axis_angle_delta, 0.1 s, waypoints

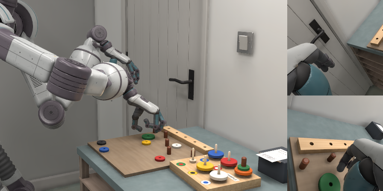R 683 -88 41, -1 -1 -100, 96 -29 0, 31, tips 24 22 136, 24 94 138, 9 54 93. L 561 217 207, 0 0 -100, -100 0 0, 119, tips 21 13 152, 30 -130 154, 6 -130 154. Base. Camera 634 -1710 571, 2 97 -22, 100 -2 0

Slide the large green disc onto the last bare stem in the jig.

right position: 0.0 0.2 -1.4; rotation: -0.13 -0.94 0.32 0.2; gripper: 3.1; thumb: 0.0 0.1 0.0; index: 0.0 -0.1 0.0; middle: 0.0 0.0 -0.1
left position: 0.0 0.0 0.0
base: 0.0 0.0 0.0
